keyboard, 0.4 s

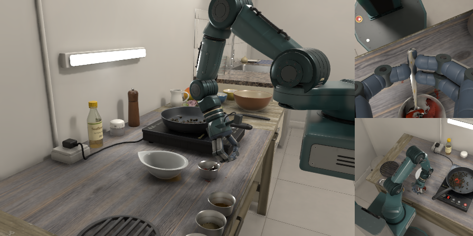R 161 351 720, 35 83 -44, -73 -5 -69, 3, tips 0 -10 108, 10 8 110, -10 7 110. Camera 426, 0 30 95, 100 -1 0

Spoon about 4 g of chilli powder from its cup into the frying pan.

> d9 w18 q16 x3
